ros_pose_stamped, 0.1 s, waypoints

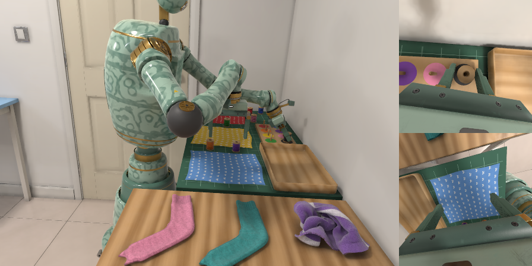R 341 -250 163, 1 0 -100, -100 0 -1, 110. L 648 77 42, 57 -10 -82, -17 -99 0, 45. Base. Camera 270 -1186 521, -3 93 -36, 100 5 4
right_pose: {position: {x: 0.3408, y: -0.2503, z: 0.1631}, orientation: {x: -0.708, y: 0.706, z: -0.001, w: 0.003}}
right_gripper: {position: 0.1100}
left_pose: {position: {x: 0.6478, y: 0.0772, z: 0.0423}, orientation: {x: 0.950, y: -0.081, z: 0.301, w: 0.025}}
left_gripper: {position: 0.0448}
base: {forward: 0.0000, left: 0.0000, turn_left: 0.000}

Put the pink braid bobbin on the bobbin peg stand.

right_pose: {position: {x: 0.3411, y: -0.2499, z: 0.1638}, orientation: {x: -0.707, y: 0.707, z: 0.002, w: 0.003}}
left_pose: {position: {x: 0.6379, y: 0.0768, z: 0.0723}, orientation: {x: 0.950, y: -0.081, z: 0.301, w: 0.025}}
base: {forward: 0.0007, left: 0.0002, turn_left: 0.000}
